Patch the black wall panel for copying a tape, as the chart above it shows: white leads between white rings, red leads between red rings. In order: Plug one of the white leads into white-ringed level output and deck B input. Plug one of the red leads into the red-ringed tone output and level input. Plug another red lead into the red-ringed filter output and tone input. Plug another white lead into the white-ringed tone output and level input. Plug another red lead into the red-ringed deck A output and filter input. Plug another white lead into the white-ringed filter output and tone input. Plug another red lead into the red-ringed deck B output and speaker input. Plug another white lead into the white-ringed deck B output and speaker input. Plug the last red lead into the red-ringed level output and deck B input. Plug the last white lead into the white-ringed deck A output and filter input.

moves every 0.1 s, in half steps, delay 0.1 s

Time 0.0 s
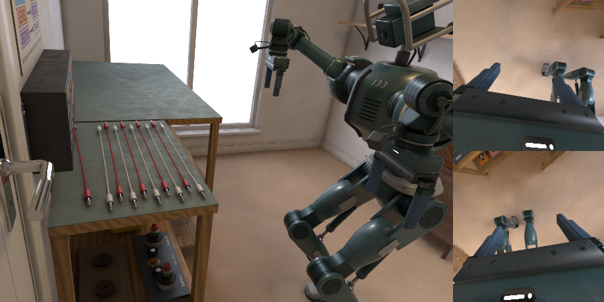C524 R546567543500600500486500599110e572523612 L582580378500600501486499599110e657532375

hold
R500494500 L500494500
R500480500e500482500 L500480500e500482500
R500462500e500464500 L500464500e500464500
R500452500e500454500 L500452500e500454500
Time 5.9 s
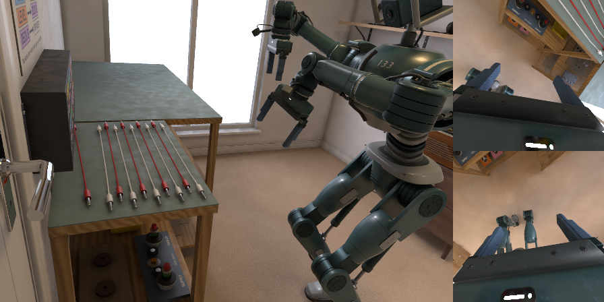C524 R546553543500600500486500599110e572509612 L537580467461592508444470577110e586532392

L463470456456506524500
L468468462461504521500
L475468468467502518500e491484513
L481470474472502516500e492494511
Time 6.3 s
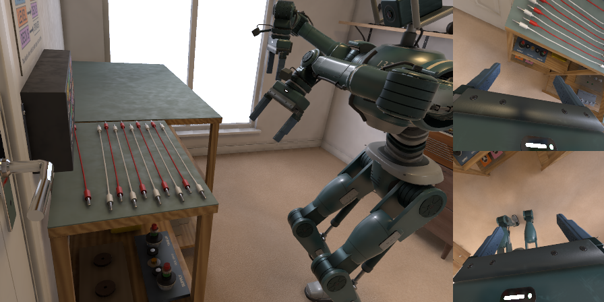C524 R546553543500600500486500599110e572509612 L529574457446582481453488587110e583527395

L484476481477502513500
L489482487484500508500
L494488492489500505500
hold
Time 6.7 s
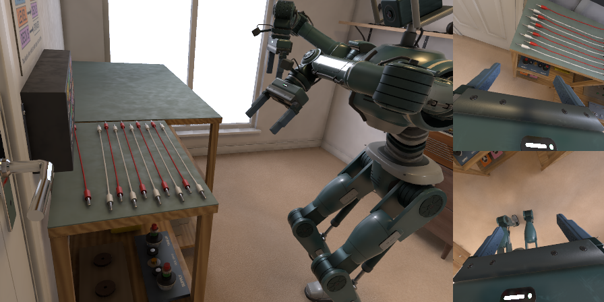C524 R546553543500600500486500599110e572509612 L526568453438572469454499589110e582525397

L499498498
hold
hold
hold
R495504498500502504460
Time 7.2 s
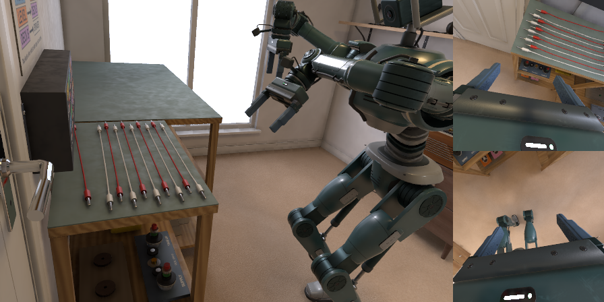C524 R546553543500600500486500599110e572509612 L525568452437571468454500589110e582525397

R486508494501504511460
R472514489501508520460
R463518487502512526460
R457520485500512531460
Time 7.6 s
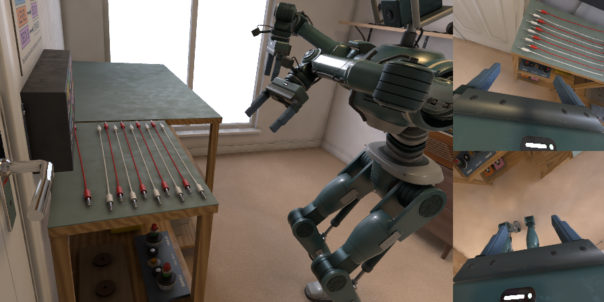C524 R542555541491600501491498600086e571509611 L525568452437571468454500589110e582525397

R455520484501514533460
R455522484501514535460
R454522483501514535463
R454520483501514533500
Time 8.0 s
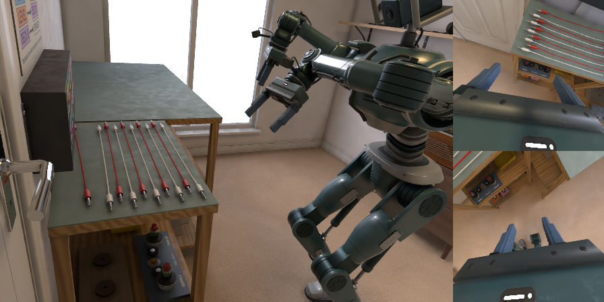C524 R533560538467594504502496600050e569509609 L525568452437571468454500589110e582525397

R455520484501514533500
R456520483501514533500
R456520483501514533500e480496468
R457518485501512533500
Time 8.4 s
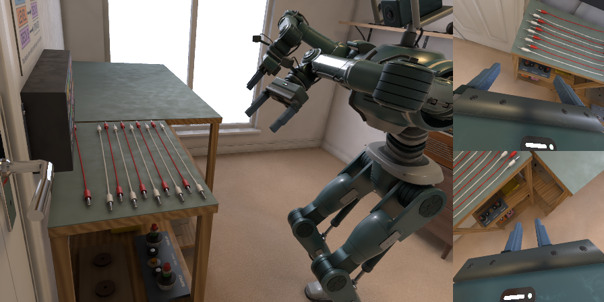C524 R523564535447584510513497599026e565509603 L525568452437571468454500589110e582525397

R461514488501512530500
R472512489500510522500
R480508492499506516500
R491504495500502509500
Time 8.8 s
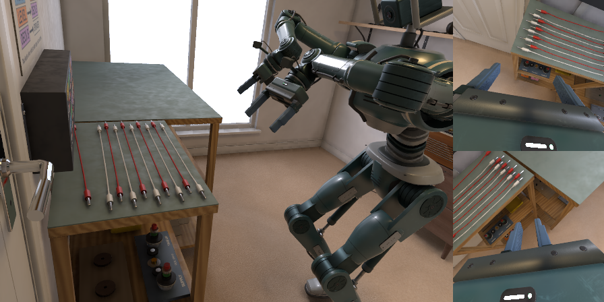C524 R516567532433573515521500598026e561509597 L525568452437571468454500589110e582525397

hold
hold
hold
B502499501
B509496504
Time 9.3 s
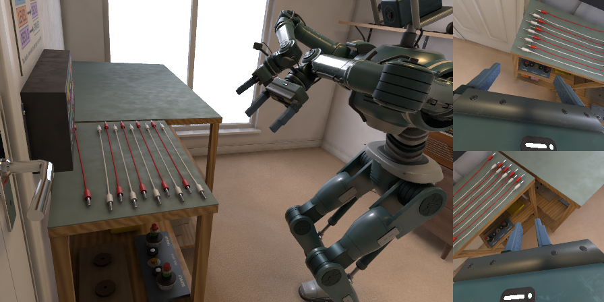C524 R515568532431571515522500598026e560510595 L525568452437571468454500589110e582525397

B519491509
R496502502 B529487513
B538483517
B546479521
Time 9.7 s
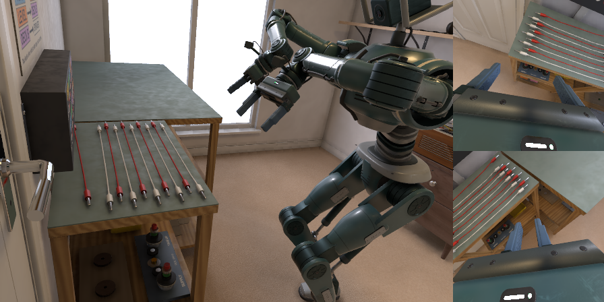C524 R505567531430571513519500598026e551510596 L518567451438571466452500588110e577525398

B553476524
B558474526
B562473528
B564473529
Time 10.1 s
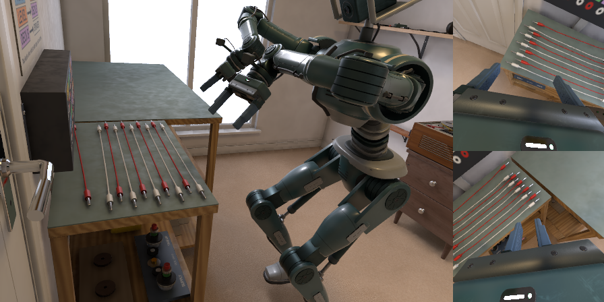C524 R480567528430571508512500599026e522510596 L498567449441571462446500584110e562525400

B564473529
B562473529
B559474527
B554476525
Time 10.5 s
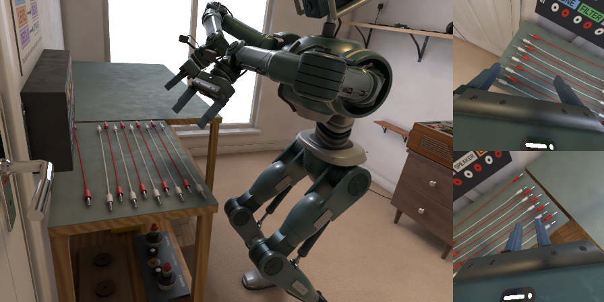C524 R451568521429571502503500600026e487510592 L475568444444571457439500579110e543525401

B548479522
B540482519
B532486514
B522490510
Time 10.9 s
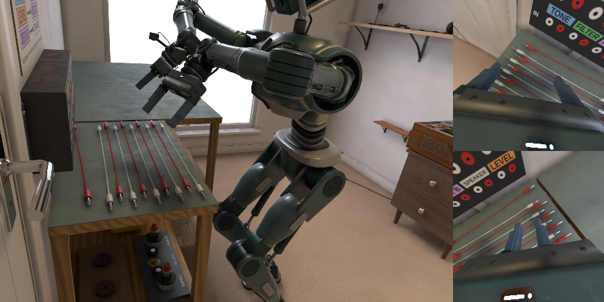C524 R430568515429571498497500600026e460510588 L459568440447571453434500575110e528525400

B512494505
hold
hold
hold
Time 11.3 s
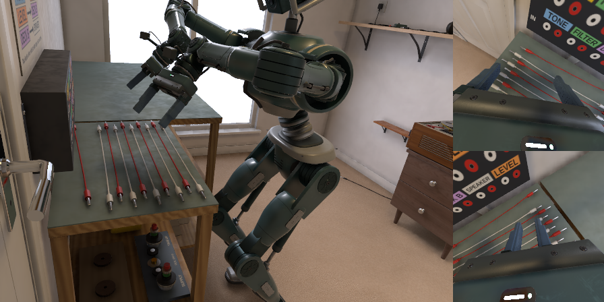C524 R425568513429571497496500600026e452510586 L455568439448571453433500574110e524525400

hold
hold
hold
R494506501500508500494 L496506493500492500460
R484514503500516500500 L492514484500484500460
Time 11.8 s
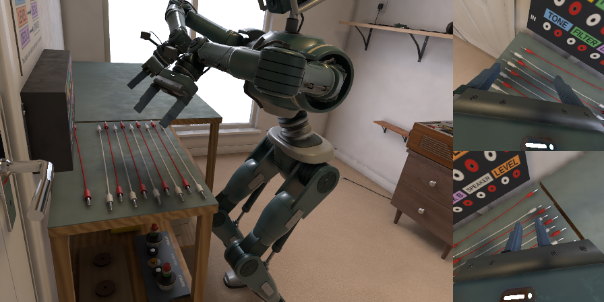C524 R425567513429571497496500600026e452510586 L456568439448571452433500574110e524525400

R471528505500530500500 L485528469500470500460
R461536508500540500500 L482536458500460500460
R456542510500548500500 L479542452500452500460e467518523
R454544511500550500500 L478544451500450500460e465506528
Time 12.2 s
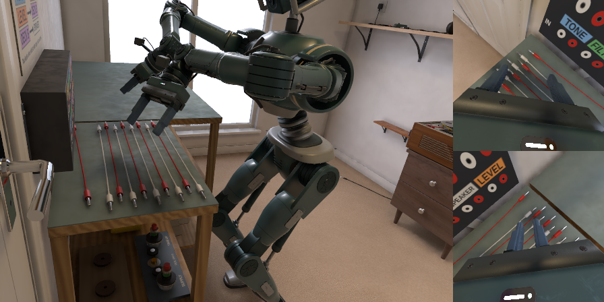C524 R419573515431571514520500598020e450512579 L452574432460571442417500556078e520528402

R456546510500552500500 L479546452500448500460e466498530
R455544508500552500500 L479544452500448500460e462498536
R457544508500552500500 L478544455500448500465e464510535
R458546505500550500500 L477544458500450500500e463516538
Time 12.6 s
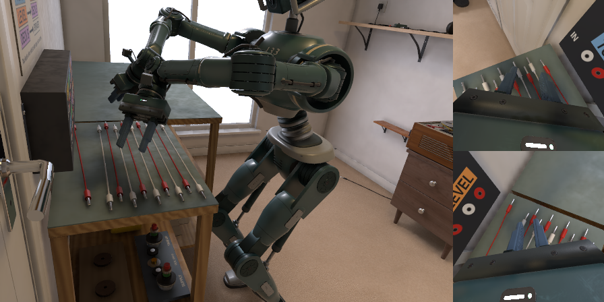C524 R409583517441571539555500584020e447519567 L448583421485571431402500522042e512528409

R459546502500550500500 L476544460500450500500e458516547
R460544500500550500500 L475544463498450501500
R465542497500550500500 L473542468498450501500
R470538493500546500500 L476538474500454500500
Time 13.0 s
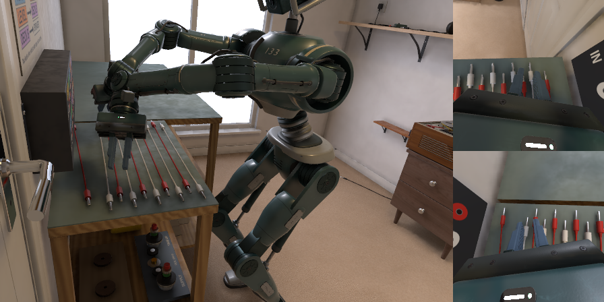C524 R401592517459571558581500558020e447529554 L443592413511570430401500485020e504533419

R478530491500534500500 L481530483501466502500
R486520494498522501500 L487520491501478502500
R494508496499510503500 L494510496500490500500
hold
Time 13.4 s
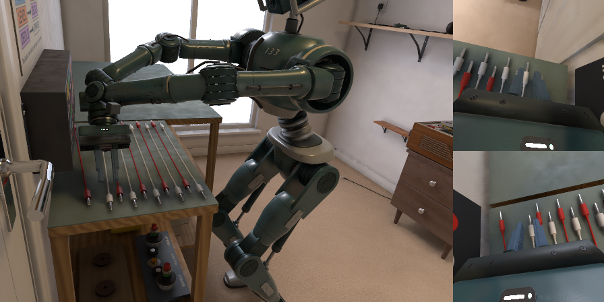C524 R397598516473571565592500538020e450538541 L439598410527571435407500462020e497541430

hold
R498498501500500500500
hold
hold
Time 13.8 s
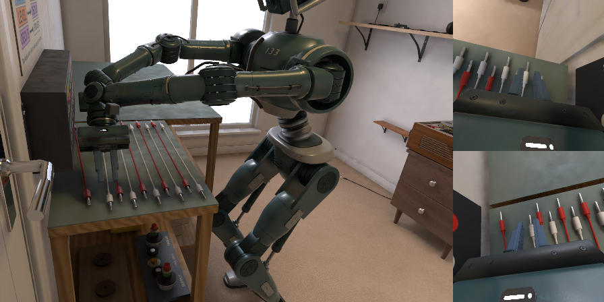C524 R397598515473571565593500538020e450539540 L439598410527571435407500462020e496541431

R502512499 L501512497500510500500
R502524499 L503524496500518500500
R502534499 L502536495500522500500
R500538500 L500540496500518500500
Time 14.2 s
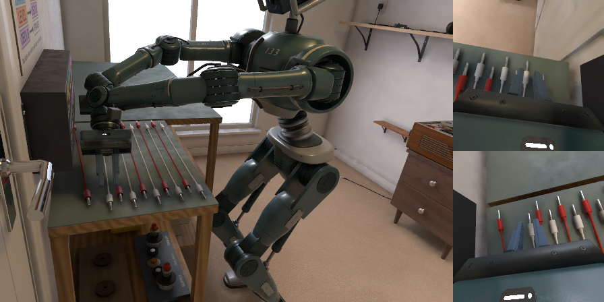C524 R397601515473571565593500538020e450540540 L439601410521571433405500470020e497542428

R501538497 L501540497500512500500
R501532497 L500532500
R500524500 L500524500
R498518501 L498518501
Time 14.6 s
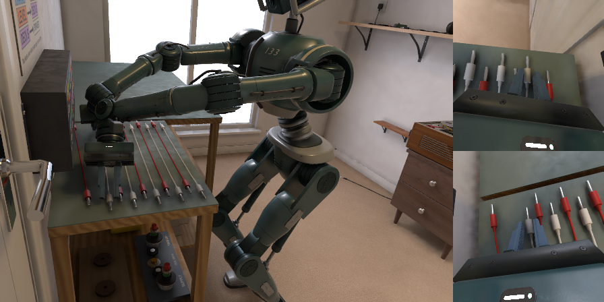C524 R397608515473571566593500538020e451545538 L439609409516571431403500477020e499544426

R500510500 L500510500
hold
hold
R502508499499500498480 L500508500501500502480
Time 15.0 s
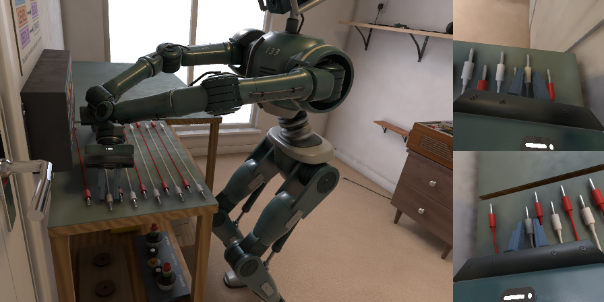C524 R397609515473570566593500538020e452546537 L439610409516570431403500477020e498546427

hold
hold
L496508500502500499500
hold
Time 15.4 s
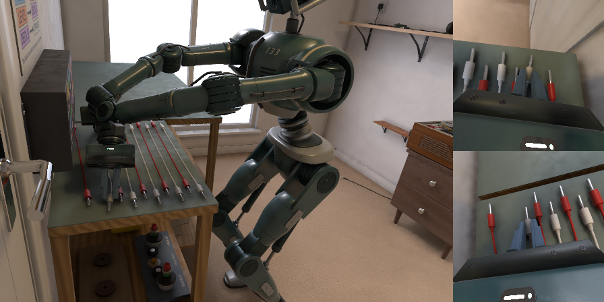C524 R397609515473570566593500538013e452546537 L440610410516570431403500477012e499546427

L497508499
hold
hold
R497498499 L497500499
R497490499498498501500 L497490499
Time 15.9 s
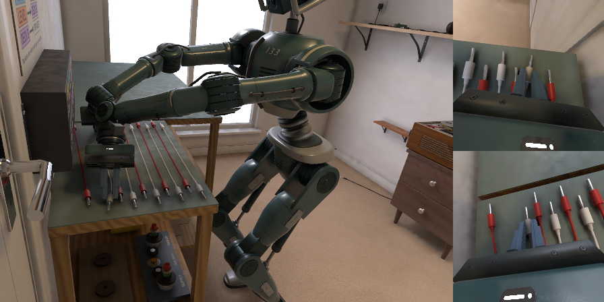C524 R397609515473570566593500538012e452546537 L440610410516570431403500477012e498546427

R497474499500492500500 L499474498501504502500
R497460499500482500500 L502458499500508500500
R497454495500468500500 L502454504500514500500
R500454491500456500500 L500454509500522500500
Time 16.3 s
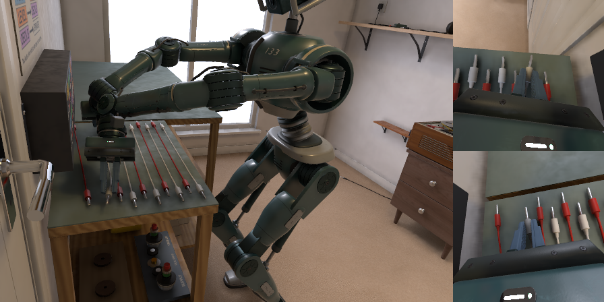C524 R397603515467571563589500546012e450542541 L439604409513571431402500481012e500542424

R509448487500450500500 L502450517500534500500
R520440481500446500500 L504442527500544500500
R527436478498446501500 L504438540501550502500
R530434474496446500500 L502438550501552502500
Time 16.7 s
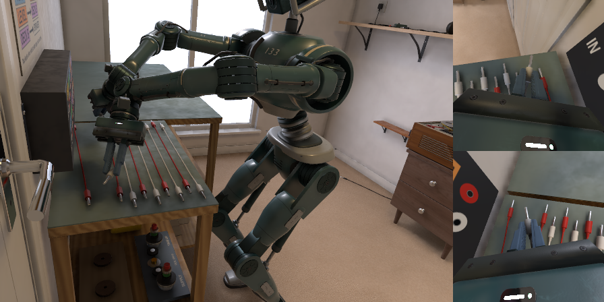C524 R399592512447571546566500575013e447530552 L440593414494571429400499508012e505533417

R528432471491446500500 L497440562504554505500
R525432465489446501500 L492444575509554509500
R522430463486448503500 L486446585511552513500
R520428459483448502500 L484446590511552514500
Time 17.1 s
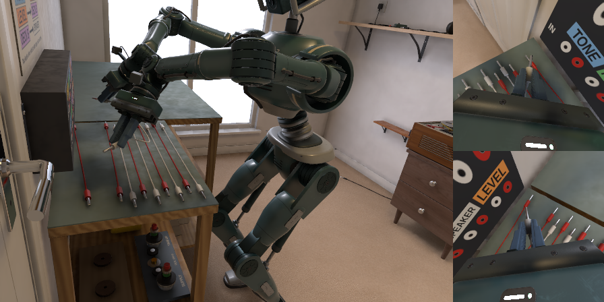C524 R405578505433572518532506595013e447518565 L439580428464572441411493545012e512523411

R521428461480448501500 L482446596513552514500
R523428460480448501500 L483446597513552514500
R523428460480448501500 L485446596513552514500
R523432460482450500500 L486448594511552514500
